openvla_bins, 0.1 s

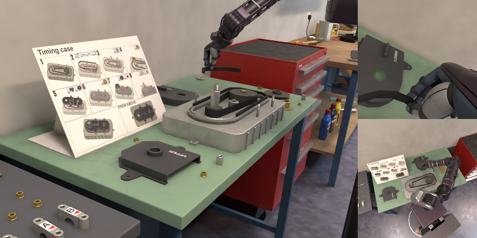R 118 -197 1506, -7 94 33, -52 -32 79, 0, tips 13 32 104, 21 44 105, 5 45 105, -8 35 47, -18 35 43. Base. Camera 455, 7 -94 -33

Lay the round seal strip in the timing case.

128 128 128 128 128 128 0 128 128 128 128 128 128 128 128 128 128 128 128 128 128 128 114 147 128
